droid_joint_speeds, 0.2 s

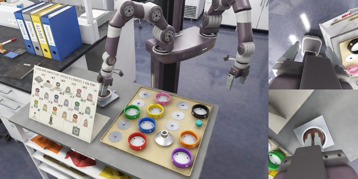R joints 91 33 25 104 2 0 -2, 56 -613 54, 0 -30 -95, -100 0 0, 12. L joints -21 33 20 92 0 35 21, 449 34 107, 0 0 -100, 0 -100 0, 94. Torso joints 706. Base. Camera 1050 -918 877, -70 36 -62, 49 87 -4

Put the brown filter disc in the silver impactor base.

[0.00, 0.04, -0.05, 0.01, 0.09, 0.01, -0.09, 0.73, 0.00, 0.00, 0.00, 0.00, 0.00, 0.00, 0.00, 0.00, 0.000, 0.000, 0.000, 0.00]
